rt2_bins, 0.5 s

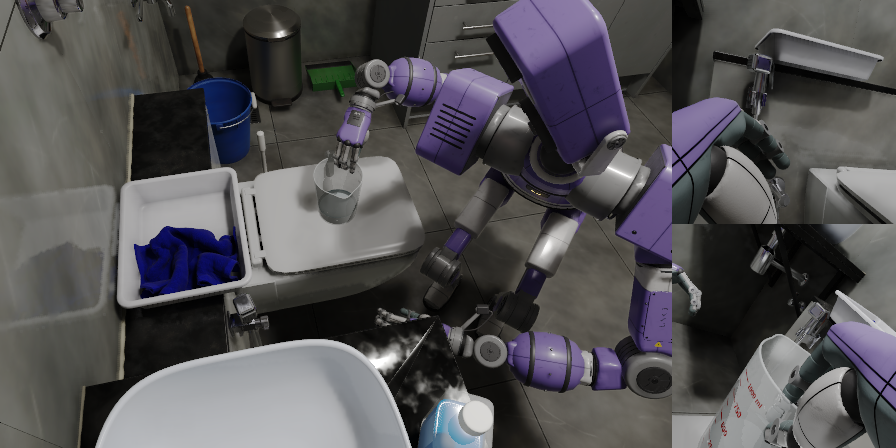R 197 -407 626, 29 8 -95, 93 22 30, 0, tips 17 38 124, 21 52 126, 3 50 124, -13 52 122. L 406 -135 486, -21 -82 -54, -73 50 -47, 58, tips 15 -10 125, 21 -84 125, 4 -84 126, -12 -84 122. Camera 871 -15 1466, -49 -31 -81, -58 82 4

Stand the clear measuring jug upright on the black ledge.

0 127 57 191 127 129 69 255 127 128 128 128 127 127 128 128 128 129 127 127 128 128 128 128 128 128 99 128 128 128 128 128 128 128 128 128 128 128 128
